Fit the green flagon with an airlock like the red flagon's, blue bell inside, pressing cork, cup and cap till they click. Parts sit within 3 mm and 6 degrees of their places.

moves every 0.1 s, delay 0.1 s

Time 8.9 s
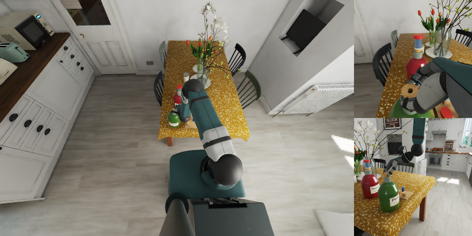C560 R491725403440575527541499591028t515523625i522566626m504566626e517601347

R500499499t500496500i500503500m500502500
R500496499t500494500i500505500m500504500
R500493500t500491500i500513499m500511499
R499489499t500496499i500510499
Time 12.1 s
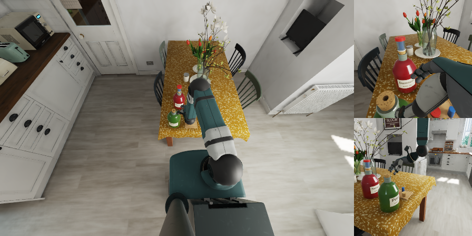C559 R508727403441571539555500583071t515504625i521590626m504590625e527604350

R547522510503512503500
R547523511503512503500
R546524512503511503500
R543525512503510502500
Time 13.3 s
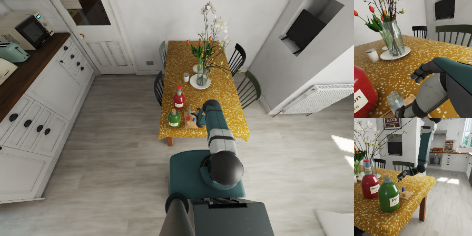C560 R544755419450563560577500564071t515504625i521590626m504590625e548638347

hold
hold
R496503505500499500500t500504500i500497500m500495500
R492507510500498500500
R488511514500498500500i500497500m500495500
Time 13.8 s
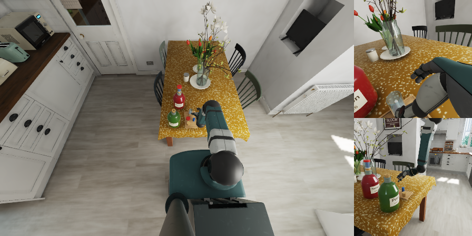C559 R543756420450563559577500564067t515506625i521588626m504587625e546641347

R486515516500497500500t500503500i500497500m500495500
R488516514t500504500i500497500m500495500
R491516511500498500500i500496500m500495500
R494514507t500504500i500496500m500495500
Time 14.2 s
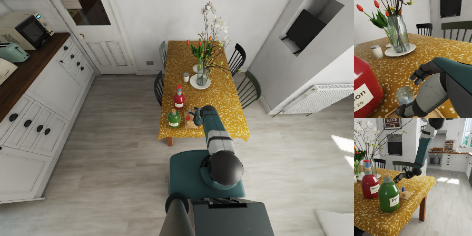C560 R537762427448563558574500567058t515510625i521585626m504581625e544651343

R497511504t500504500i500496500m500495500
R499506502t500504500i500496500m500495500
Rt500504500i500495500m500495500
Rt500504500i500495500m500495500
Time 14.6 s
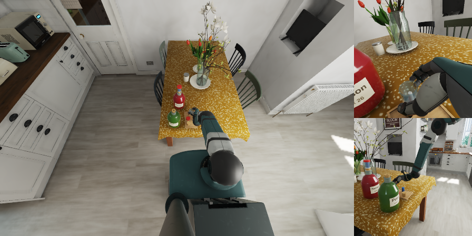C559 R536766428447563557574500568048t515514625i521580626m504575625e543656340

Rt500504500i500495500m500495500
Rt500505500i500494500m500495500
Rt500505500i500494500m500495500
Rt500500499i500494500m499500500
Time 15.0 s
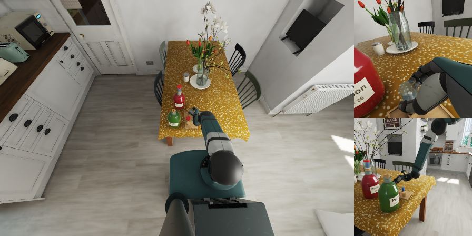C559 R536766428447563557574500568038t515518625i521573626m504570625e543656340

Rt500499500i500494500m500501500
Ri500493500
Rt500502500i500498500m500499500
Rt501512498i500495498m500496499
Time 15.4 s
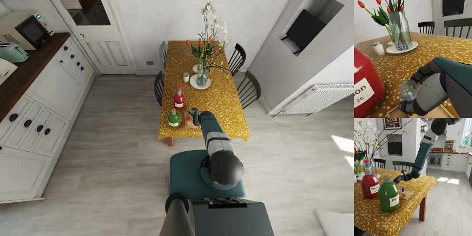C559 R536766428447563557574500568037t515516625i521567626m504570626e543656340

Rt502520496i500491497m500494498
Rt502523495i499487496m500493498
hold
Rt502522495i499485495m500492497
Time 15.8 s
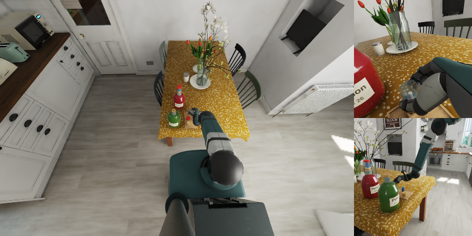C559 R536766428447563557574500568033t515520624i521567626m504569625e543656340

hold
Ri500485496
hold
R500493499
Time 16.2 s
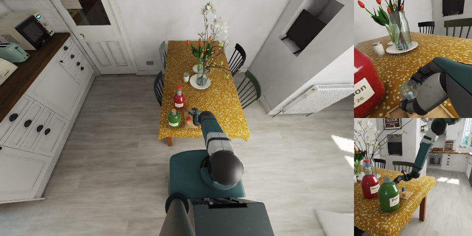C559 R536766428447563557574500568032t515520624i521567625m504568625e543656340

R500483499
R500473500
R499466500
R495458498500499500500
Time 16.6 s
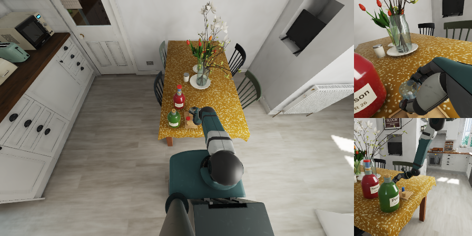C560 R536757428447563557574500568032t515520624i522566626m504568625e543642346

R491453496500498500500
R486451494500497500500
R481451491500497500500
R477452489500496500500
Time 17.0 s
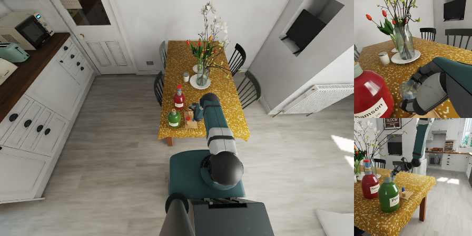C560 R532737426446563556572500569032t515520624i522566626m504568625e541618351

R474455487500495500500
R471457485500495500500
R468459484500494500500
R466461484500494500500
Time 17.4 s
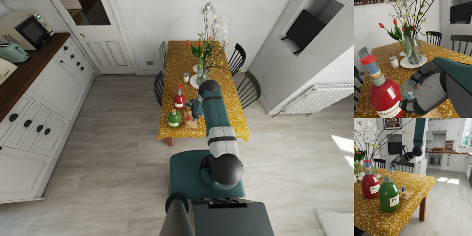C560 R522717419442563552567500574032t515520624i522566626m504568625e534598350

R465464483500493500500
R464470482500493500500
R465478482500493501500
R467488483500493501500
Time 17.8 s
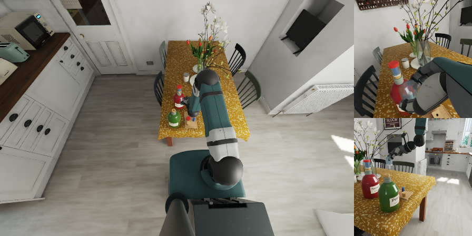C559 R507703412438563546559499581032t515520624i522566626m504568625e527585345

R469498484500493500500
R472505486500494500500
R476510488499495500500
R483512491499497500500
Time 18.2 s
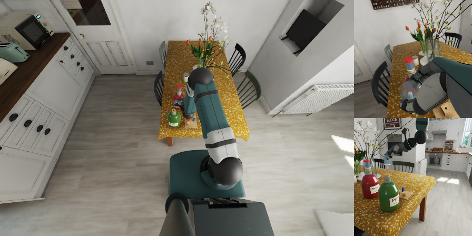C559 R495702405434563540551500586032t515520624i522566626m504568625e520585344

R491512495500498500500
R496507498
R499502499
hold
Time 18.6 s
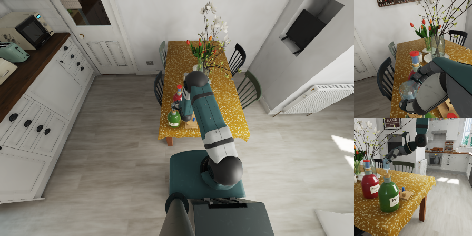C560 R491706403433563538549500587032t515520624i522566626m504568625e518588344

R500500500
hold
R501505501
R501510501
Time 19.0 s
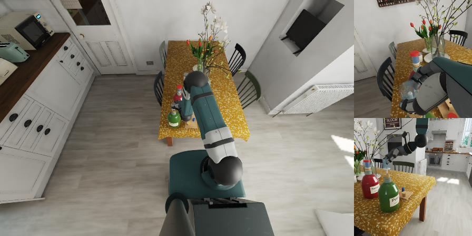C559 R491707403433563538549500587032t515520624i522566626m504568625e518589345

R501512501
R501513500t501522495m501493499
R501513500
R501512500
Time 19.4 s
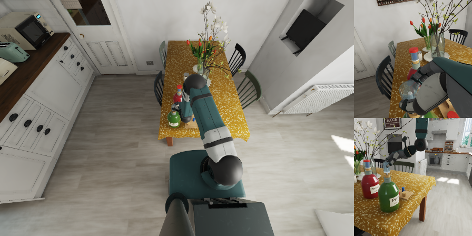C559 R492713403433563538549500587033t515520624i522567626m504568626e518595346

R500510500
R500508500
R501508500
R501510500
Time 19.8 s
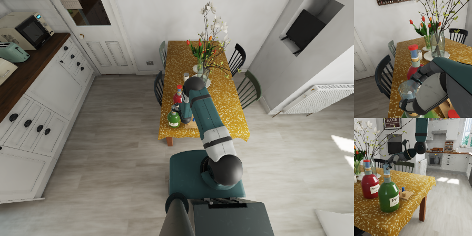C559 R491715404432563539549499587032t517520624i522566626m505568626e517598347

R500512500
R500514499499500500500
hold
hold
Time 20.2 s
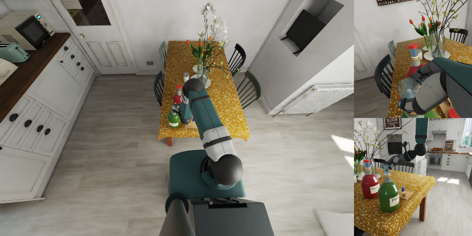C559 R491718404432562539549499587032t519520624i522566626m505568626e517600348

hold
R501504499t499512498i499492498m500496499
R501500499t500501500i500499500m500499500
R503493498t500498500i500502500m500502500
R506486497499501500500t500496500i500504500m500504500
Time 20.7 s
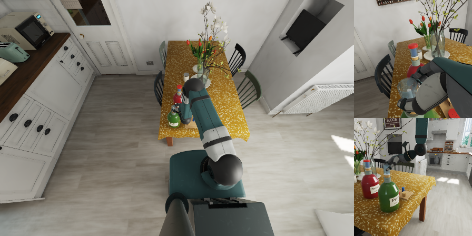C560 R492717403432563539549500587034t519518625i522567626m505569626e518598347

R510477494500502500500t499492499i500513499m500511499
R514474491500502500500t498484499i499520499m500517499
R515478491500502500500t497489500i499515500
R515483491500503500500t498497500i499507500m499507500
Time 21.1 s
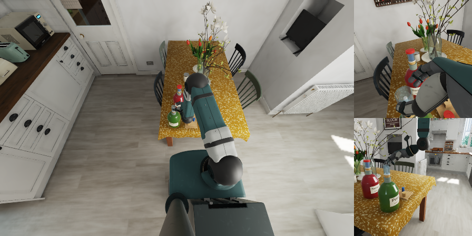C559 R496707400434563540552500586061t518506624i522583625m505582625e521588345

R512487493t498503500
R508491495500502500500
R504495497
hold
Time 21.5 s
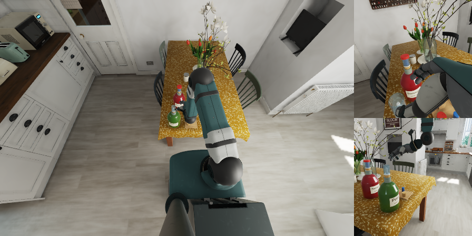C559 R501702398435563542554500584065t515507624i521587625m504586625e523584344

hold
hold
Rt500498501i499503501m500495499
Rt500492501i497509501m500478490
Rt500486500i495515499m501465472
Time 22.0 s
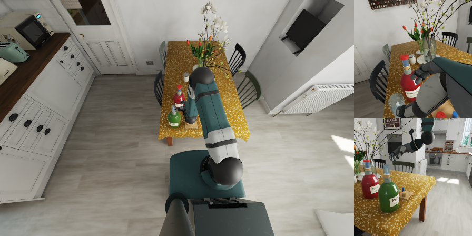C559 R501702397435563542554500584065t515506625i521589626m504583624e523584344

Rt500484498i495514497m502465460
Rm502480462
Ri499504499
hold
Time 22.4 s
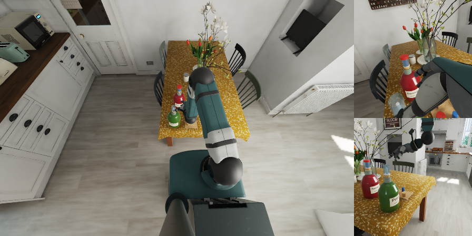C559 R501702397435563542554500584070t515489623i516604624m506544580e523584344

Rm500500496
Rm500500498
R503503500t500516502i499490502
R509508499500502500500t500517502i499489502
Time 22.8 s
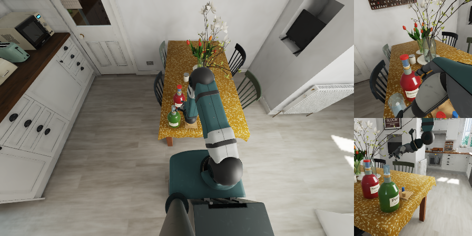C559 R502703397435563542554500584067t515491624i515603625m506544574e523584345

R516515498500503500500t500515501i500487501
R522521498500504500500t500510500i500489500
R528528497499505499500t500504499i500490499
R533533496499507499500t500505500i500492500
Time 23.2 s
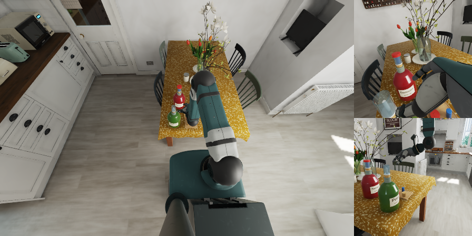C559 R511712397438564546560500580042t515508625i515586626m506543574e528593348

R537536496499507499500t500506500i500497500
R538537496500508499500t500503500i500498500
R539537496499508499500t500506500i500493500m500500499
R540537496499508499500t500499500i500499500m500500501
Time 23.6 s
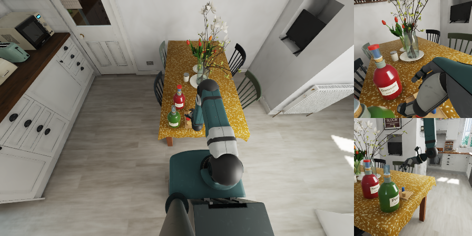C560 R527728395444565552568500573034t515513624i515581625m506544574e538608351

R539538496499508499500t500499500m500500501
R538538497499508499500
R536538499499507499500
R532537501499506499500m500500499
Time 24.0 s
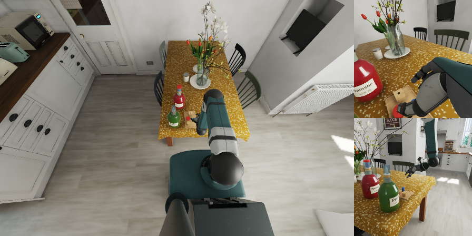C559 R543745394451566557576500565035t515512624i515582626m506543575e548625350

R526534503499505499500
R520530505500504499500
R515525505500503500500
R510520505
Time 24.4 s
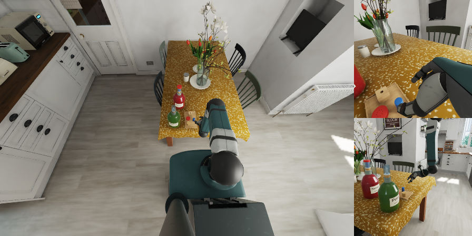C560 R551759397455567560580500560035t515512624i515582626m506543574e553638347

R506513504
R503506502
R502501501500500500500
hold
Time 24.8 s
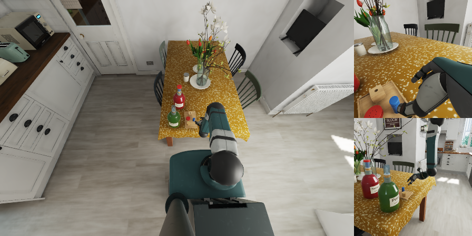C559 R553762398456567560581500559035t515512624i515582626m506543574e554641346

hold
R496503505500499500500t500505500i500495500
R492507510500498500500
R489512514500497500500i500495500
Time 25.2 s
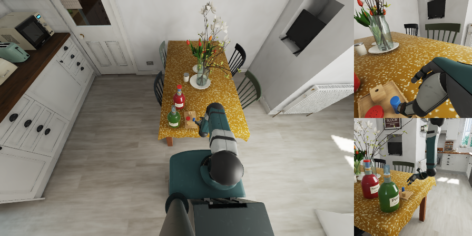C559 R551764400455567559580500560030t515515625i515578626m506543574e552643345

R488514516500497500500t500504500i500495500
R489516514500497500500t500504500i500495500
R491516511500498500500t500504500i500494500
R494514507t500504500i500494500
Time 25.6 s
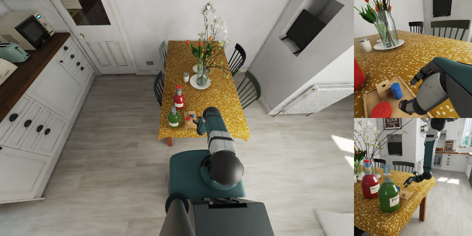C559 R546771406453567557577500564023t515520625i515572626m506543574e549651342

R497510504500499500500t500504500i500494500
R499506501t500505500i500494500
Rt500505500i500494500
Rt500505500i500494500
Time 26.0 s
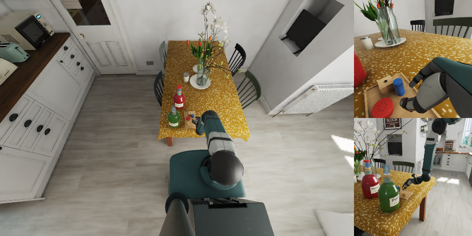C559 R545774407452567557577500564014t515525625i515565626m506543574e548654341

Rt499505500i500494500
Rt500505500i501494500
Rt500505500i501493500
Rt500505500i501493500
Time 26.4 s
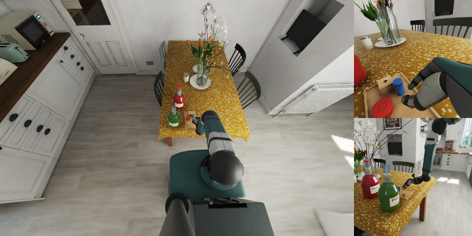C559 R545774407452567557577500564005t515531625i516558626m506543574e548654341

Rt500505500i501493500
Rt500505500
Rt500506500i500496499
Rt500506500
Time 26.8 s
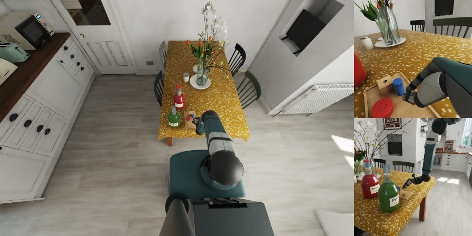C559 R545774407452567557577500564000t515536625i517550625m506543574e548654341

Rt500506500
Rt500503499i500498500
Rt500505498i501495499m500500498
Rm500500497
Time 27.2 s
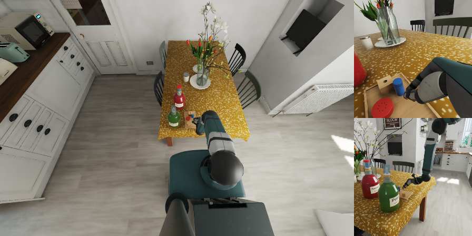C559 R545774407452567557577500564000t515539625i517551626m506543573e548654341

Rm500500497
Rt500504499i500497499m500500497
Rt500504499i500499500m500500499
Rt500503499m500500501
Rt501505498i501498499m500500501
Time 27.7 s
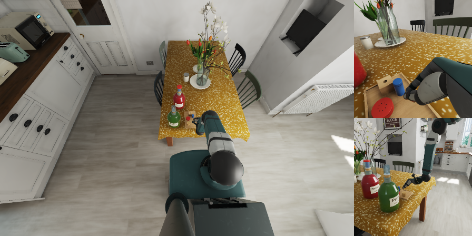C559 R545774407452567557577500564000t515539625i517551625m506543570e548654341

R501499500t500503499i500498499
R502496500t500493500i499509501m500500501
R504493501500501500500t500478501i498524502m500500503
R504493501t500473500i499530500m500500503
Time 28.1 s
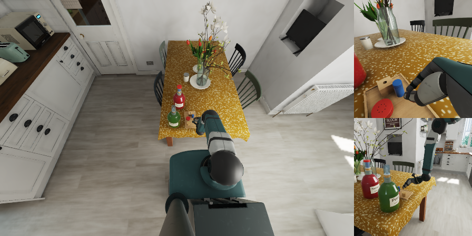C559 R546772407453567557577500564004t515532625i516560627m506543572e549653341

R504492501501501500500
R504493500501501501500m500500501
R504493501501501501500
R504492501i499500500
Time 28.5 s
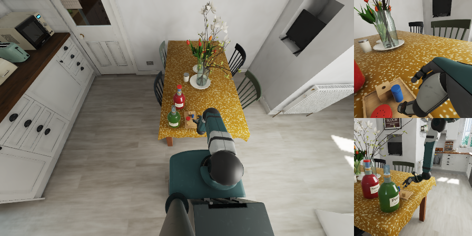C559 R548769408453566559578500562035t515512624i516582626m506543574e550650343

R504492501500501501500
R504493501501501501500
R504493501501501500500
R504493501
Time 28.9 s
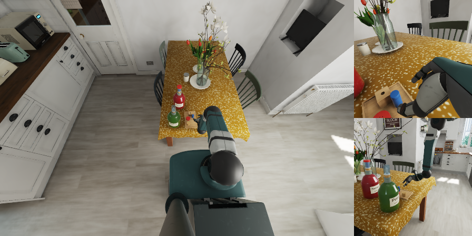C559 R550765408454565560579500561036t515511624i515582626m506543574e551647344

R504493500500501501500
R504493500
R503493501501501500500
hold
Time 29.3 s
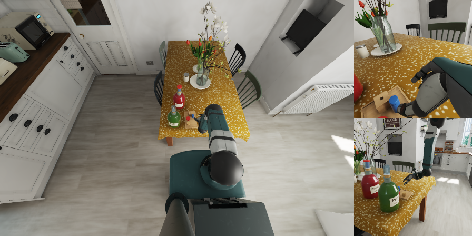C559 R551762408454564561580500560036t515511624i515582626m506543574e552644345

hold
hold
R496504505500499500500t500505500i500495500
R492508511500498500500
R488511514500497500500t500505500i500494500
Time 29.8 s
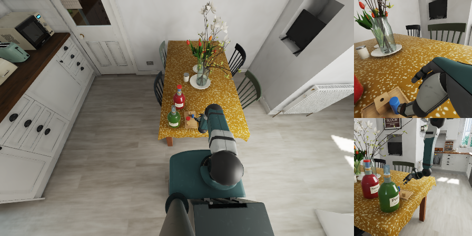C559 R550763410454564561579500561032t515514624i515579626m506543574e550646344

R487514516500497500500t500504500i500494500
R488516514t500504500i500494500
R491516511500498500500t500504500i500493500
R495514507t500504500i500493500
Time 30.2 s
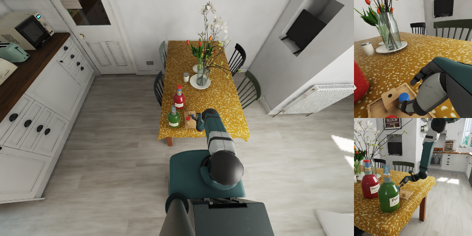C559 R545770416451564559577500564024t515519624i515572626m506543574e547655340

R497511504t500504500i500493500
R499506502t500504500i500493500
R500502500500500500500t500504500i501493500
Rt500504500i501493500
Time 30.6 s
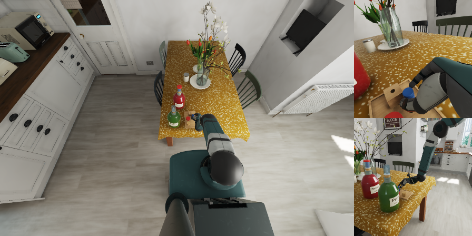C559 R543774418451564559576500565015t515523624i515564626m506543574e546660338

Rt500505500i501493500
Rt500501500i500497499
Rt500505499i501494498m500500499
Rt501509497i502491496m500500497
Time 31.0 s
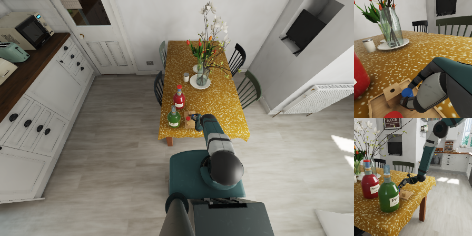C559 R543774418451564559576500565012t515524625i516560626m506543574e546659338

Rt501512497i502490496
Rm500500497
Rt501512498i501489497m500500497
Rm500500497
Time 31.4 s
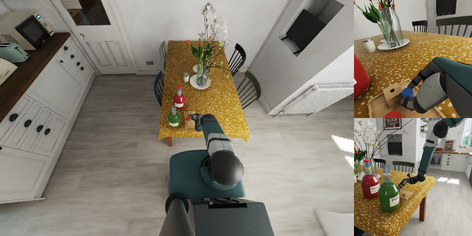C559 R543774418451564559576500565011t515525624i516559625m506544571e546659338

Rm500500497
R500498500
R500491500m500500497
R500482500
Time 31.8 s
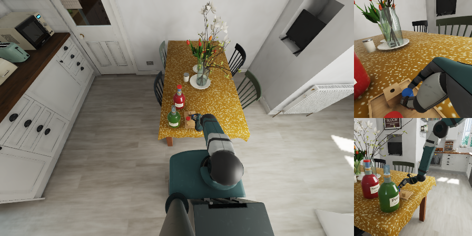C559 R543773418451564559576500565011t515526624i516559626m506544568e547657339

R499472500
R496464500500499500500m500500497
R492456499
R488450497500498500500
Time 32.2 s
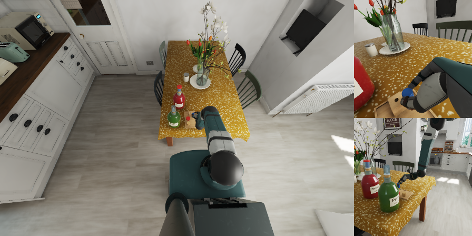C560 R543760418450564558576500565011t515526624i516559626m507544564e546640347

R484448496500497500500m500501499
R480449495500496500500
R477450494500496500500
R474451494499495500500
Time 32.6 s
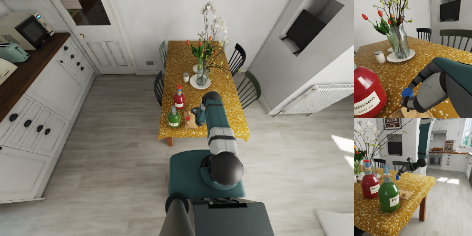C559 R536737415448564556573499568011t515526624i516559626m507545563e543616351

R472452494500495500500
R471453493500494501500
R470454492500494501500
R469454492500494500500
